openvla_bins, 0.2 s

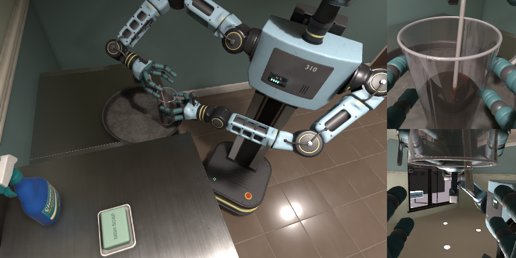R -106 -167 845, 82 58 0, 46 -65 60, 84, tips 18 -51 132, 19 49 133, -19 49 132, -19 -49 132. L -97 -101 918, -90 -26 36, 43 -69 59, 76, tips 19 44 131, 19 -48 131, -19 -43 131, -19 41 131. Camera 785, 10 -61 -79

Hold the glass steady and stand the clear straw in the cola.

111 123 130 135 104 141 255 128 125 128 128 128 128 128 130 128 128 126 128 129 128 127 128 128 128 247 128 145 127 128 114 127 128 111 127 128 147 127
